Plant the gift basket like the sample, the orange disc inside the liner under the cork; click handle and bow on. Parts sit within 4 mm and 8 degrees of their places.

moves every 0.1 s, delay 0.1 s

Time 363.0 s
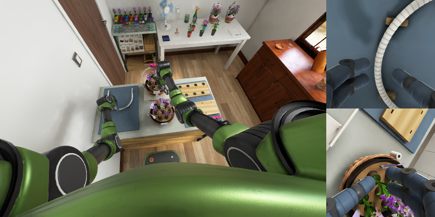C564 R520691380534587464565451442013t500484645i512515646m488515647e542638309 L401727363500600500486500599028t500523646i512478647m488478647e438652268

R572531483498513499500
R571532480499513498500
R570532478499514498500 L501499499
R568531478499513498500
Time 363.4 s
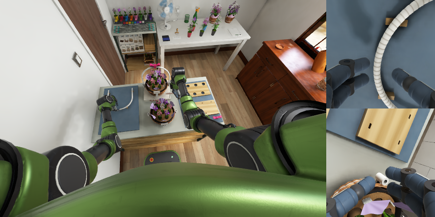C564 R544702374528586457554449434013t500484645i512515646m488515647e554645301 L401727363501600500486500599028t500523646i512478647m488478647e439652268

R563528479499512499500
R554525481499510499500
R541519485500508499500
R529513489500506499500
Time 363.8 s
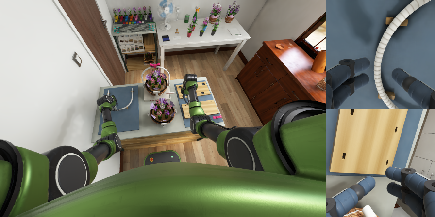C564 R563711368523585452545447428013t500484645i512515646m488515647e561648296 L401727363500600500486500599028t500523646i512478647m488478647e438652268

R517507493
hold
hold
hold
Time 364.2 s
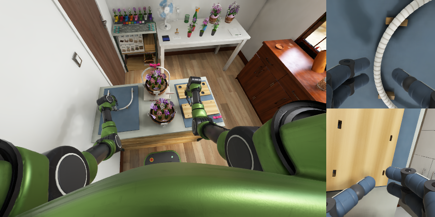C564 R568713367522585452542447426013t500484645i512515646m488515647e562649294 L401727363500600500486500599028t500523646i512478647m488478647e438652268

hold
hold
hold
R499499499
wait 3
L501505498
